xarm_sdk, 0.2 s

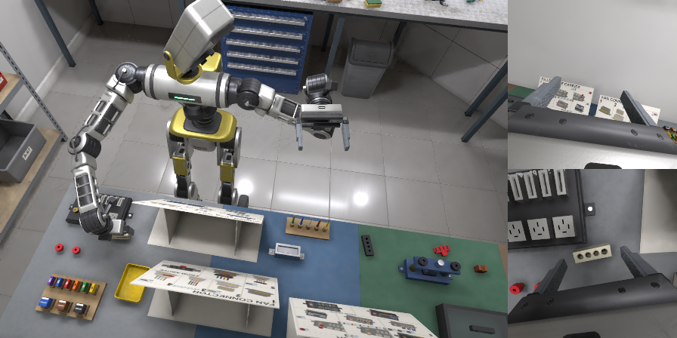R 525 -189 60, -22 -4 -97, -15 99 0, 99. L 363 468 531, 99 14 -8, 13 -99 -4, 110. Base. Camera 922 350 1229, -54 -6 -84, -16 99 3
right.set_servo_cartesian([524.8, -189.2, 60.2, -179.7, -13.1, -171.5])
right.set_gripper_position(765)
left.set_servo_cartesian([363.0, 468.2, 530.5, -149.7, -84.9, -22.4])
left.set_gripper_position(850)
base.move(0.0, 0.0, 0.0)

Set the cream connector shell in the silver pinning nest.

right.set_servo_cartesian([519.9, -190.1, 36.2, -179.8, -13.0, -171.6])
left.set_servo_cartesian([363.0, 468.0, 530.6, -149.6, -84.9, -22.5])
